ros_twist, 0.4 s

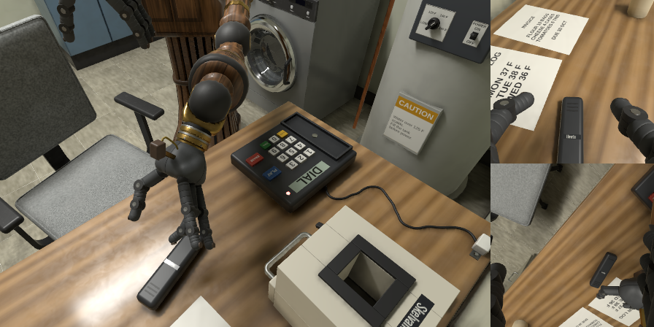R 664 32 390, 0 0 -100, 0 100 0, 126, tips 0 -75 145, 23 74 147, 0 74 147, -23 74 147. L 929 141 181, 77 -36 -53, -45 -89 -6, 74, tips 0 47 145, 23 -99 132, 0 -45 147, -23 -99 132. Camera 1199 329 640, -67 -7 -74, -7 100 -3

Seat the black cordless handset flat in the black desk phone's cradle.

right_twist: {linear: {x: 0.000, y: 0.000, z: -0.102}, angular: {x: 0.00, y: 0.00, z: 0.00}}
right_gripper: {position: 0.126}
right_thumb: {thumb_x: 0.000, thumb_y: 0.000, thumb_z: 0.000}
right_index: {index_x: 0.000, index_y: 0.000, index_z: 0.000}
right_middle: {middle_x: 0.000, middle_y: 0.000, middle_z: 0.000}
right_ring: {ring_x: 0.000, ring_y: 0.000, ring_z: 0.000}
left_twist: {linear: {x: 0.001, y: -0.001, z: -0.102}, angular: {x: 0.00, y: 0.00, z: 0.00}}
left_gripper: {position: 0.074}
left_thumb: {thumb_x: 0.000, thumb_y: 0.000, thumb_z: 0.000}
left_index: {index_x: 0.000, index_y: 0.000, index_z: 0.000}
left_middle: {middle_x: 0.000, middle_y: 0.000, middle_z: 0.000}
left_ring: {ring_x: 0.000, ring_y: 0.000, ring_z: 0.000}
